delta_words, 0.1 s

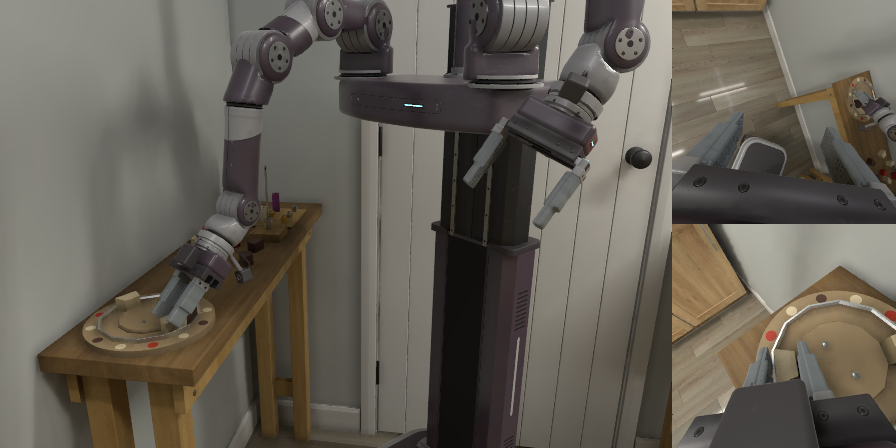R -286 421 844, -48 67 -57, -77 0 64, 33. L 216 181 685, -57 81 -15, -69 -37 62, 94. Base. Camera 463, 0 30 95, 100 1 0

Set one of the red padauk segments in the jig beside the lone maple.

R left 1 up 45 tipaway 0 open 10 L right 0 tipaway 0 B500500500
